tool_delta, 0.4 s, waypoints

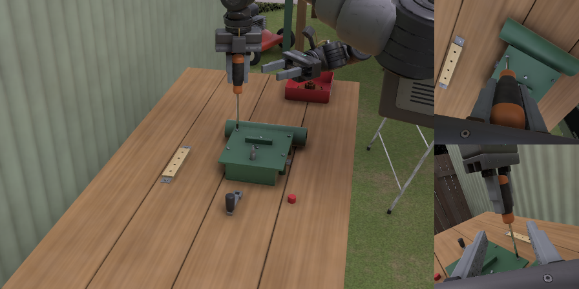R 141 530 1323, -84 0 -54, -54 0 84, 54. L 47 518 1258, 0 100 -6, 100 0 1, 29. Base. Camera 721, -1 49 87, 100 1 0

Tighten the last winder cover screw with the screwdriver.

R500500500500500500500 L500501500495500395472 B500500500
